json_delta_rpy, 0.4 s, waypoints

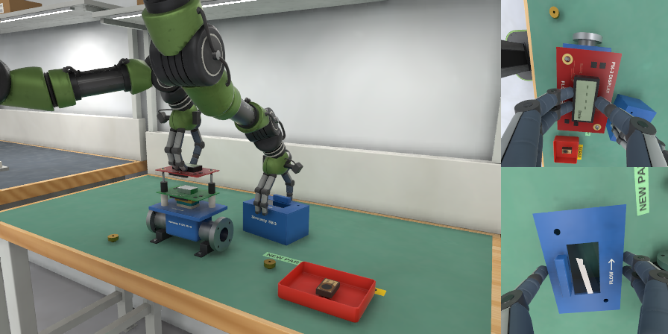R 655 -241 86, 0 0 -100, -96 29 0, 107, tips 0 -62 146, 12 61 147, -12 63 147. L 494 -59 212, 0 0 -100, 99 -13 0, 29, tips 0 23 145, 12 -23 146, -12 -23 146. Base. Camera -292 -606 404, 89 42 -21, 42 -91 0

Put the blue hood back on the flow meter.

{"right": {"position": {"x": -0.2, "y": -0.2, "z": -4.2}, "rotation": {"roll": 0.0, "pitch": -0.1, "yaw": 0.0}, "grip": 0.66, "thumb": {"thumb_x": 0.0, "thumb_y": 14.3, "thumb_z": 0.7}, "index": {"index_x": 0.0, "index_y": -11.5, "index_z": 0.7}, "middle": {"middle_x": 0.0, "middle_y": -9.3, "middle_z": 0.8}}, "left": {"position": {"x": -0.2, "y": -0.1, "z": 0.3}, "grip": 0.11, "thumb": {"thumb_x": 0.0, "thumb_y": -13.3, "thumb_z": -4.0}, "index": {"index_x": 0.0, "index_y": 11.7, "index_z": -3.8}, "middle": {"middle_x": 0.0, "middle_y": 11.7, "middle_z": -3.2}}, "base": {"forward": -0.2, "left": 0.0, "turn_left": 0.0}}
